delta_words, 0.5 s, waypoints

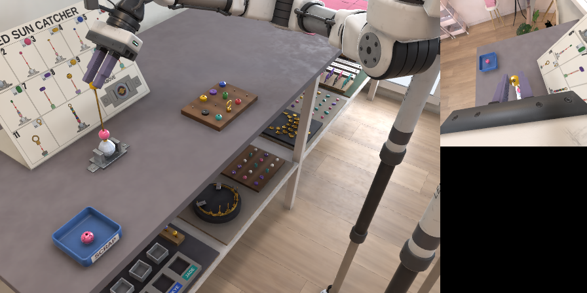R -258 475 766, -43 67 -61, -81 1 58, 21. Camera 696, 2 65 76, 100 -3 0

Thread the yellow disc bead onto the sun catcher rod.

R down 10 tipaway 0 close 21
